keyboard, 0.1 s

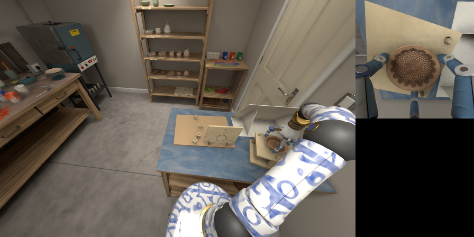R 578 596 385, -1 100 0, 59 0 80, 109, tips 0 -67 147, 52 29 147, -53 29 147. Base. Camera 720, 0 71 70, 100 0 0

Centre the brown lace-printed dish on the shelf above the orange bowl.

> thumb 0 -2 0 index 2 2 0 middle -2 2 0
